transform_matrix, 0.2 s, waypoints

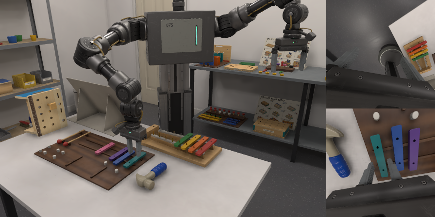R 502 -285 59, 0 0 -100, -67 -74 0, 36. L 537 354 401, 0 0 -100, 0 -100 0, 110. Base. Camera 1507 -284 643, -93 12 -36, 14 99 -3
right matrix: 0.743 -0.670 -0.002 0.502 -0.670 -0.743 -0.001 -0.285 -0.001 0.002 -1.000 0.059; gripper: 0.036
left matrix: 1.000 0.000 0.000 0.537 0.000 -1.000 0.000 0.354 0.000 0.000 -1.000 0.401; gripper: 0.110
base: 0.000 0.000 0.000

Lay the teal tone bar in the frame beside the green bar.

right matrix: 0.742 -0.670 0.000 0.502 -0.670 -0.742 -0.001 -0.285 0.000 0.001 -1.000 0.057
left matrix: 1.000 0.000 0.000 0.536 0.000 -1.000 0.000 0.353 0.000 0.000 -1.000 0.401
